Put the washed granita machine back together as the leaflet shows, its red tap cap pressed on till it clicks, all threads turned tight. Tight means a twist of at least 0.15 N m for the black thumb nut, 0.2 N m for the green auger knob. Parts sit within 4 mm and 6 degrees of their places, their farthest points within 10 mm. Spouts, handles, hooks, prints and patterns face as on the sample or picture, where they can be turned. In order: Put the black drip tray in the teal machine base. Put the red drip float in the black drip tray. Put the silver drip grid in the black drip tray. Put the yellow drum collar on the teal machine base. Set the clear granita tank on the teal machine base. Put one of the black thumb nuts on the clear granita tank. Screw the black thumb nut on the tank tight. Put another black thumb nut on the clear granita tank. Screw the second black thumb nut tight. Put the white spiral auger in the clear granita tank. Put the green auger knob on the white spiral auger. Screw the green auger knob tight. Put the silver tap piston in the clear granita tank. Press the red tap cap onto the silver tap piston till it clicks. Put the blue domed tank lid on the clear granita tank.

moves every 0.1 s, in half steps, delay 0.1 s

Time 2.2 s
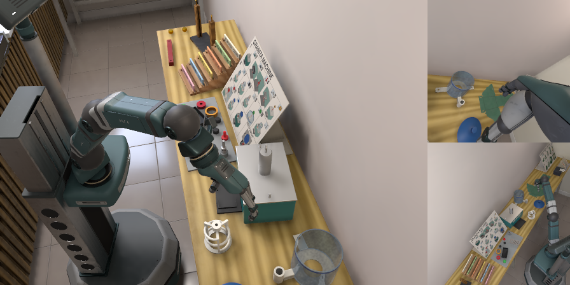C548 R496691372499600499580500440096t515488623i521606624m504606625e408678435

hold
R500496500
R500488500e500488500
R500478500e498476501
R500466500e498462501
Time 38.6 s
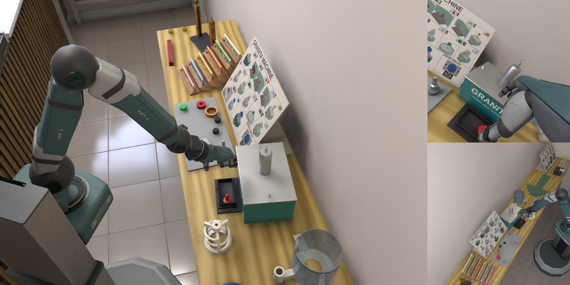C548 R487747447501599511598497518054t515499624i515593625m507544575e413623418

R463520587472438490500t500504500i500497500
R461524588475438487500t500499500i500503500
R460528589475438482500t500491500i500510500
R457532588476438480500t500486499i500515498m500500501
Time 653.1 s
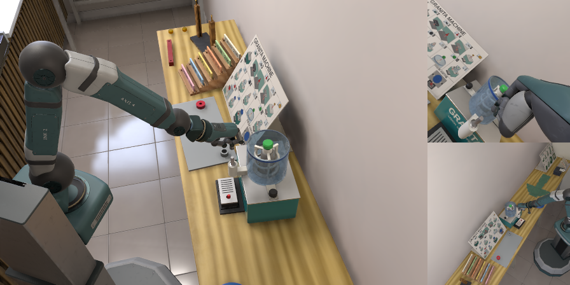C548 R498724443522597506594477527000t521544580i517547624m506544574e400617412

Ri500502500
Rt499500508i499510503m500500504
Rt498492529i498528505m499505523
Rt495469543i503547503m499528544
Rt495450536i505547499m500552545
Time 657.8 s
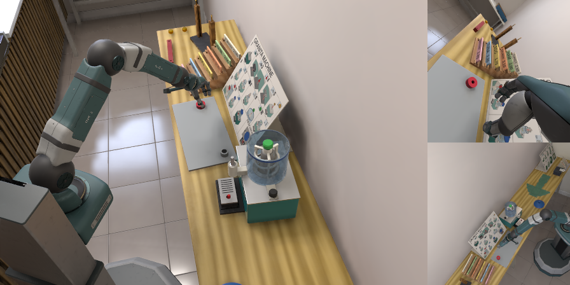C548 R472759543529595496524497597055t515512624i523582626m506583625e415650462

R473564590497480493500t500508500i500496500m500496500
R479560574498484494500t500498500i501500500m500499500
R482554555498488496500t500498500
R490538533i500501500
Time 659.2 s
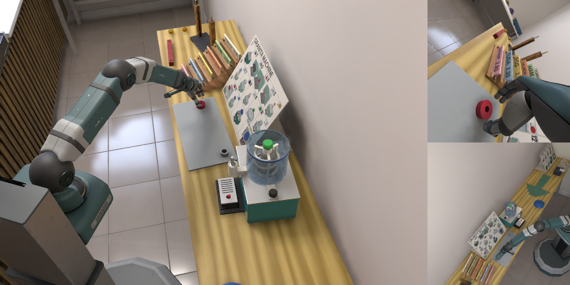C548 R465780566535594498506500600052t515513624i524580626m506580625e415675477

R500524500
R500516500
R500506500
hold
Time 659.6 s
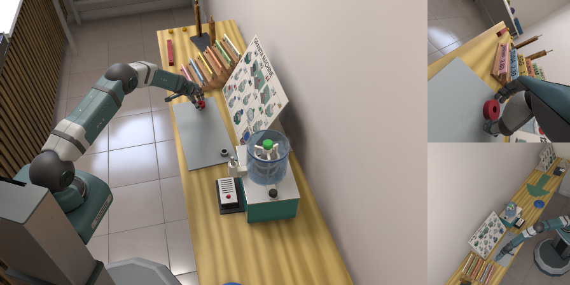C548 R465785566535594498506500600052t515513624i524580626m506580625e415680478

hold
Rt500505500i500495500m500495500
hold
Rt500505500i500495500
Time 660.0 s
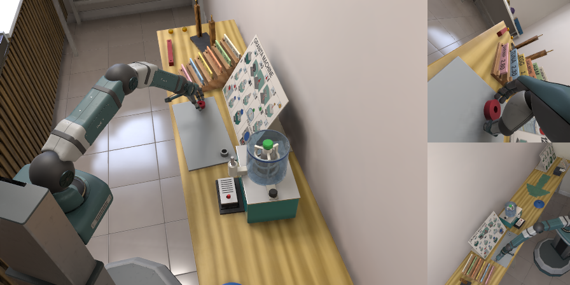C548 R465785566535594498506500600046t515516624i524577626m506577625e415679478

Rt500505500i500494500m500495500
Rt500504500i500495500m500496500
Rt500504500i500494500m500495500
Rt500501500i500497500m500495500
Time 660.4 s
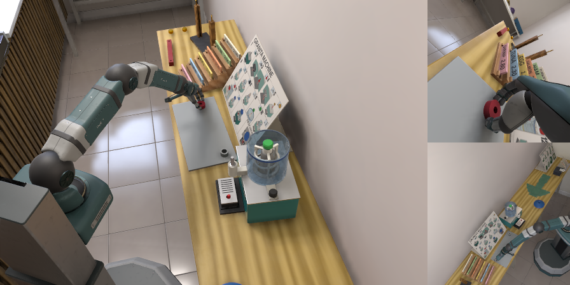C548 R465785566535594498506500600037t515520625i524571626m506572625e415679478

Rt500499500i500499500
Rt500505499i500497499m500499499
Rt501512498i500495499m500498499
Rt501516497i499493498m500497498
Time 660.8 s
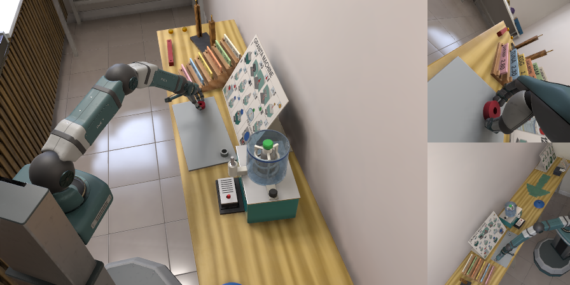C548 R465785566535594498506500600036t515520624i524570625m506571625e415679478

Rm500495498
Ri499492498m500494498
hold
hold
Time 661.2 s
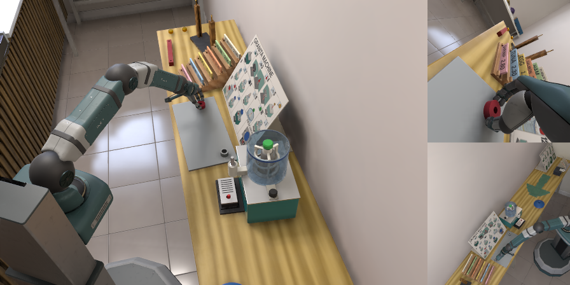C548 R465785566535594498506500600034t515521624i524570625m506571625e415679478

R500494500
R500488500
R501474497
R503460492
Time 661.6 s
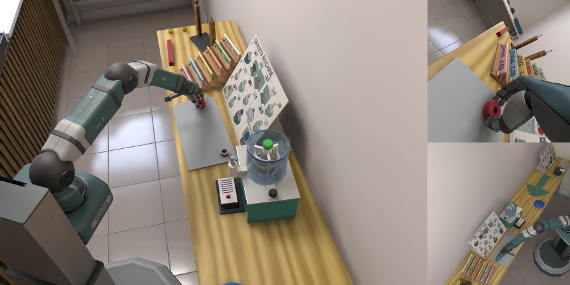C548 R464784566535594498506500600034t515521624i524570625m506570625e415679478

R508448473500504500500
R512444451500506500500
R519442431500508500500
R522440419498510501500
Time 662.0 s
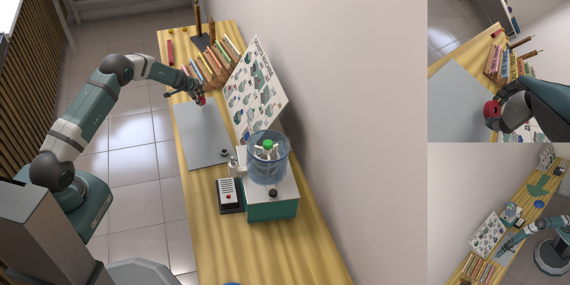C548 R466773559535594497509499600034t515521624i524570625m506570625e415668474

R526440408498512501500
R529440401498514501500
R531444393498514501500
R532444391498516501500
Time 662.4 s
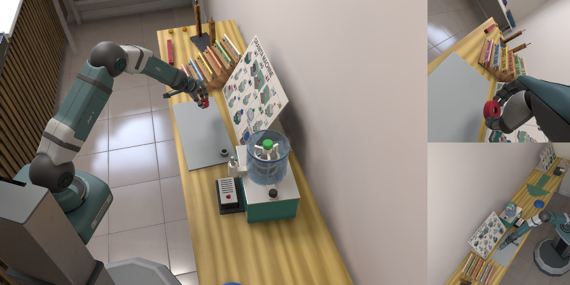C548 R472759537535594494519500598034t515521624i524570625m506570625e415647460

R533446388498518501500
R534446386500518500500
R534446381500520500500
R535448378498520501500
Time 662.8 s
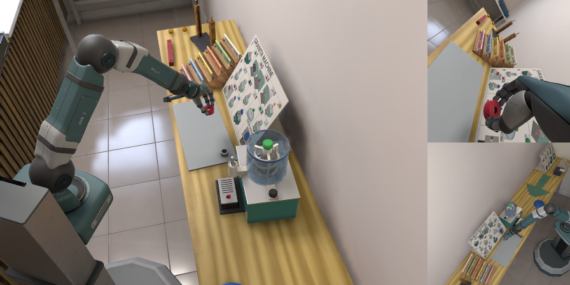C548 R477750517534594491529499596034t515521624i524570625m506570625e414637450

R537450378498522501500
R538450375498522501500
R539452372498524501500
R538454371498526501500t502514498m500495499
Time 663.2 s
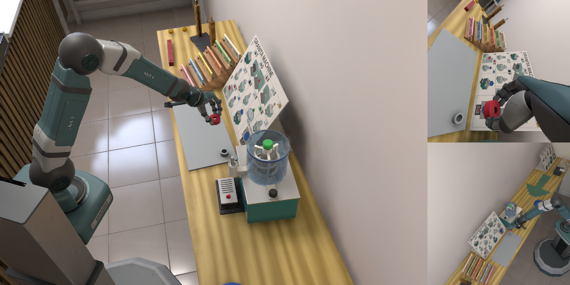C548 R484739493532594485543499590034t515521624i524570625m506570625e411627435

R540456370498526501500
R540458370498528501500
R540466370500528500500
R539474372500528500500
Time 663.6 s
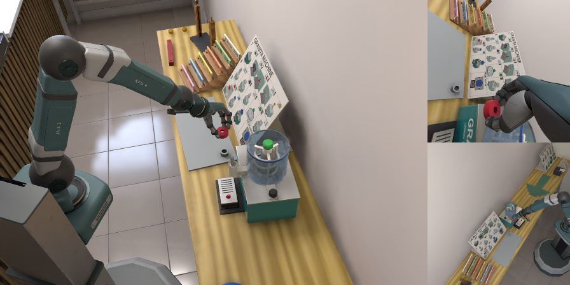C548 R491730467528594480559500580034t515521625i524570625m506571625e406621422

R535486387498524501500
R527498410498520501500
R519510442
R511514469499506498500
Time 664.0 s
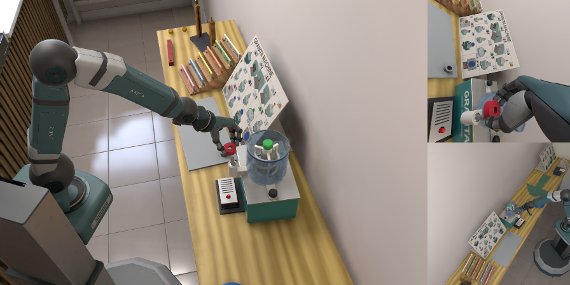C548 R496728447524594476571500570034t515521625i524570625m506571625e404619415

R505510487
R502504495
hold
hold
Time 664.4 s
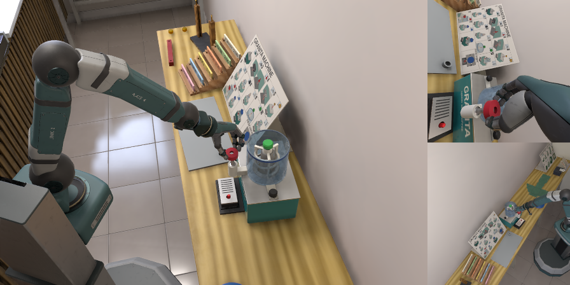C548 R497730445525594475572500569034t515521625i524570625m506571625e405619415

hold
R500508500
R500518500497498499500
R501524502
R501524502
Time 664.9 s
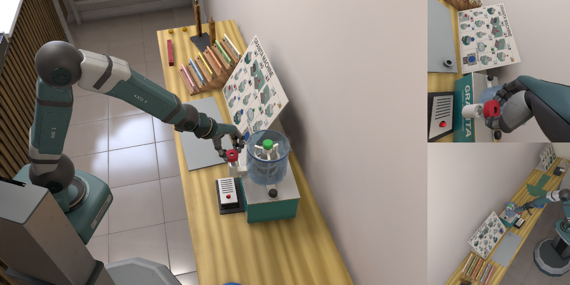C548 R497733445525593474572500570034t515521625i524570625m506571625e407620415

R500518500
R500510500
hold
hold
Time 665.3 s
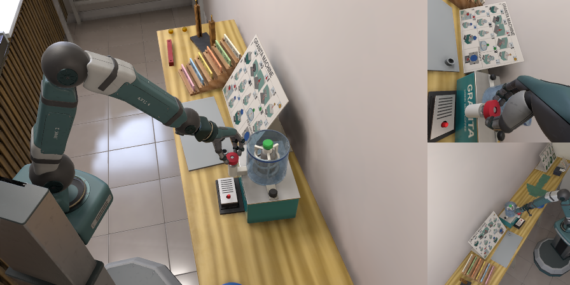C548 R497736445525593474572500570034t515521625i524570625m506571625e409621416

R500500500
hold
R500502500500500500500
R500510500
R500520500
R500528500
R502528499
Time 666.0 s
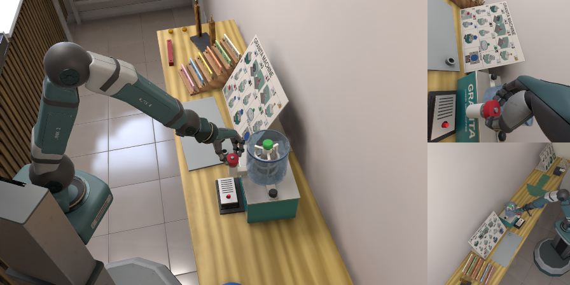C548 R497738445525593474572500570034t515521625i524570625m506571625e410622417

R502520499
R500512500
hold
hold
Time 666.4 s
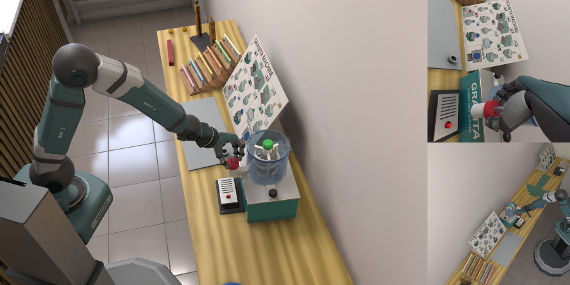C548 R498742445525593474572500570034t516521625i524570625m506571625e414623418

hold
R500504500t503523493i498487497m500490496
R500508500t504536487i497481495m499484494
R500512500t505538485i497480494m499482493
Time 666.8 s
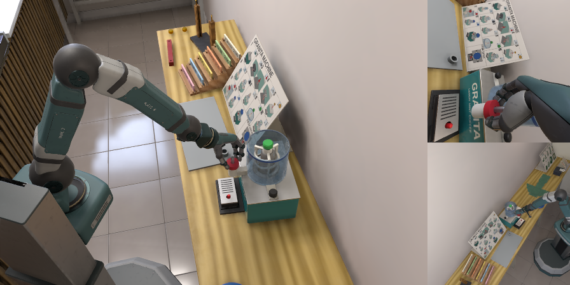C548 R498743445525593474572500570033t516522624i524570625m506570625e414623418

R500518500t505539485i497479494
R500524500t505538485
R500528500
R501530497t504538485
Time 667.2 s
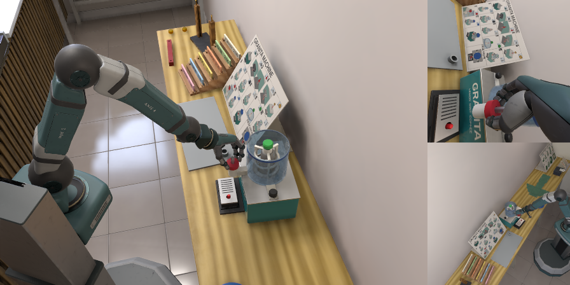C548 R498743445526593475572499570032t515522624i523569625m505570624e415624418

R501530497
hold
R502530499
hold
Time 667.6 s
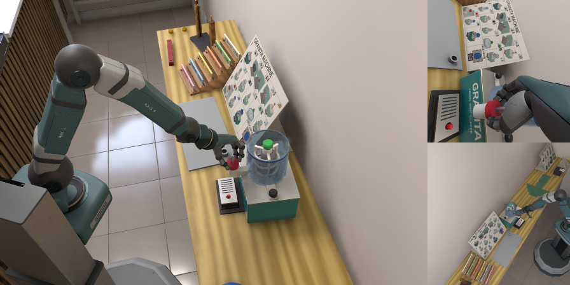C548 R498744445526593475572499570032t513523624i523569625m505570624e415624418

hold
hold
R501526497t505532489i499483495m501485495
R501522497t504525493i500486496m501489497
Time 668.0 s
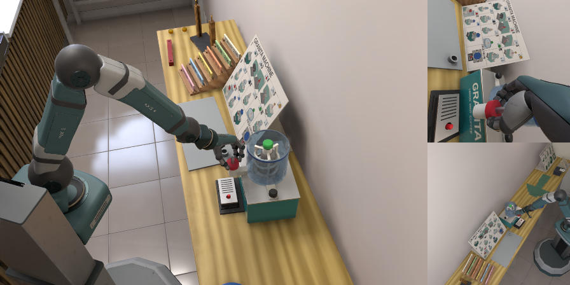C548 R498744445526593475572499570032t513522624i523569625m505570624e415624418

R501516497t503518497i500490498m501492499
R501510497t503514497i499492498m500494499
R499504498t502512498i499493499m500495499
R499498498t501510498i499494499m500496499
